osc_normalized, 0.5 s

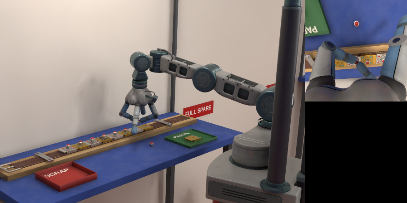R 568 -123 62, 1 -1 -100, 93 36 0, 8, tips 0 -13 127, 126 0 136, 0 14 127, -125 0 136. Base. Camera -378 1567 703, 45 -85 -27, -88 -47 2

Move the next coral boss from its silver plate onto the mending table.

[-0.376, 0.375, -0.228, -0.001, 0.005, -0.397, 1.00, 0.000, 0.000, 0.000, 0.000, 0.000, 0.000, 0.000, 0.000, 0.000, 0.000, 0.000, 0.000, 0.000, 0.000, 0.000]
